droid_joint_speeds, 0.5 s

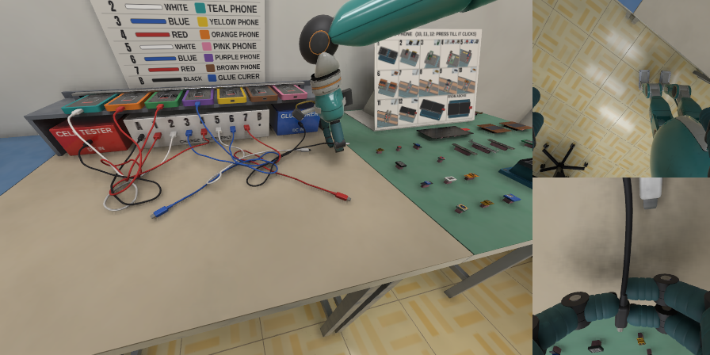R joints 42 82 -55 103 78 -91 81, 319 -477 25, -28 -23 -93, 65 -76 -1, 2, tips 0 -10 127, 12 8 129, -12 10 130. L joints -3 145 30 86 -36 101 -69, 346 331 490, 0 0 -100, 0 -100 0, 126, tips 0 75 145, 12 -74 147, -12 -74 147. Torso joints 487. Base. Head -46 39. Camera 168 -61 254, 54 -56 -63, -72 -70 0

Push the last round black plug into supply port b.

[0.07, -0.18, -0.09, -0.15, -0.10, -0.18, 0.02, 1.00, 0.000, 0.000, 0.000, 0.000, 0.000, 0.000, 0.000, 0.000, 0.000, 0.00, 0.00, 0.00, 0.00, 0.00, 0.00, 0.00, 0.00, 0.000, 0.000, 0.000, 0.000, 0.000, 0.000, 0.000, 0.000, 0.000, 0.000, 0.000, 0.000, 0.000, 0.00, 0.00]
